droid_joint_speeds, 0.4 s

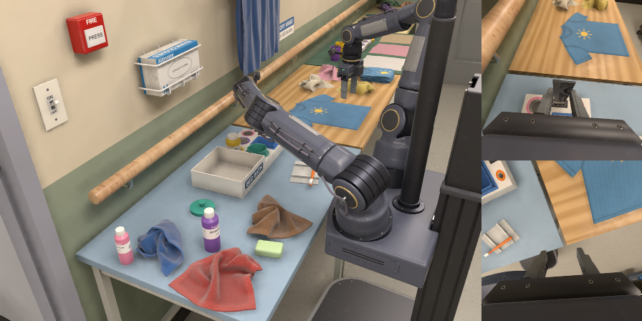R joints 29 -4 3 107 -19 68 -11, 314 -410 222, 0 0 -100, -17 -99 0, 58. L joints -18 79 40 41 -24 50 -50, 604 -259 145, 8 -70 -71, -99 -10 0, 31. Torso joints 451. Base. Camera -179 1089 830, 48 -72 -50, -84 -54 -4

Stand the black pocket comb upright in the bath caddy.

[0.00, 0.00, 0.00, 0.00, 0.00, 0.00, 0.00, 0.48, 0.02, 0.00, 0.00, 0.04, 0.00, -0.03, -0.01, 0.75, 0.000, 0.000, 0.000, 0.000]
